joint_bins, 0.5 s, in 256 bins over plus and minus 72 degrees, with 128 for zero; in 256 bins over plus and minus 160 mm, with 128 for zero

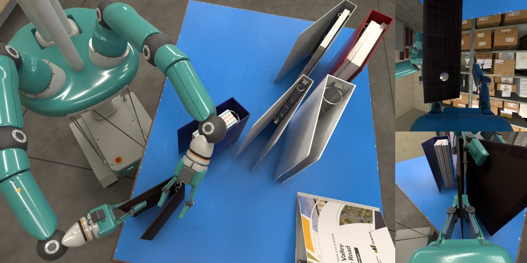R joints 7 74 34 -124 -82 72, 687 -48 1024, 7 96 -26, 100 -8 0, 2. L joints -3 66 32 39 59 101, 758 22 1092, 39 -77 -50, 89 45 0, 50. Torso joints 588. Camera 854 -3 1794, -31 26 -91, 56 83 5

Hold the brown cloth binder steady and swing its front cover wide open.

128 128 128 128 128 128 0 128 128 128 128 128 128 2 128
